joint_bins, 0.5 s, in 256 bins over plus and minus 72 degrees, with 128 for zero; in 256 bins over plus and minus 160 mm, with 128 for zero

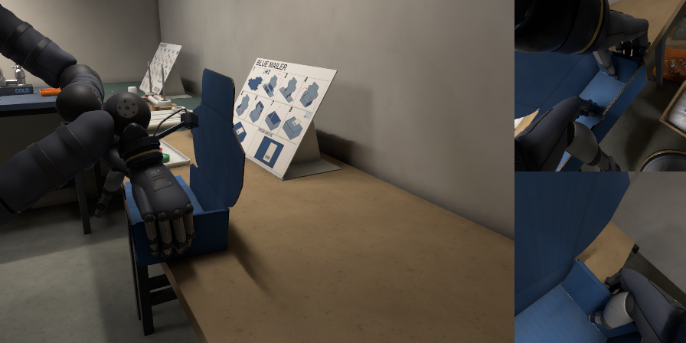R joints -4 10 -4 120 -22 -107 79, 397 -313 831, 6 12 -99, 19 -98 -10, 20, tips 16 23 127, 19 59 124, 5 56 124, -13 57 122, -28 59 109. L joints 49 -5 -93 94 23 -87 75, 349 -170 826, -15 7 -99, -91 38 17, 96, tips 15 12 123, 21 -105 124, 3 -97 126, -13 -107 122, -28 -104 102. Torso joints 743. Base. Camera 249 -892 1170, 43 84 -34, 89 -45 1

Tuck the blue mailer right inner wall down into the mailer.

128 128 128 128 128 128 128 0 129 135 123 127 119 125 128 123 127 128 123 128 128 123 128 128 128 128 128 128 128 128 254 128 128 128 128 128 128 129 122 126 128 128 128 128 128 128 128 128 128 128
